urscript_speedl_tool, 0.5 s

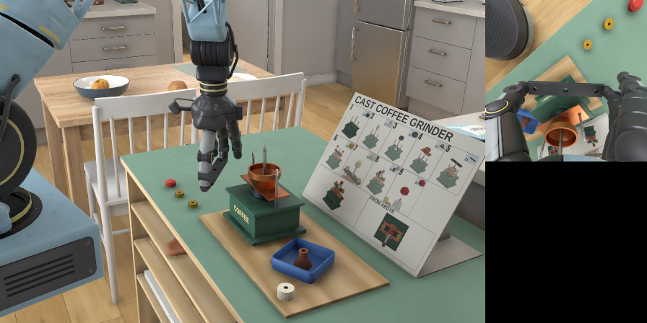R -62 515 1175, 0 100 0, 23 0 97, 133, tips 0 -80 177, 30 98 176, 0 77 179, -30 98 175. Camera 1445, 0 39 92, 100 0 0

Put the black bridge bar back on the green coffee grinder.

speedl(in_tool([-0.109, -0.005, -0.124, 0.01, 0.01, -0.63]), a=5)
rq_move(57)
set_thumb([0.000, 0.000, 0.000])
set_index([0.000, 0.000, 0.000])
set_middle([0.000, 0.000, 0.000])
set_ring([0.000, 0.000, 0.000])
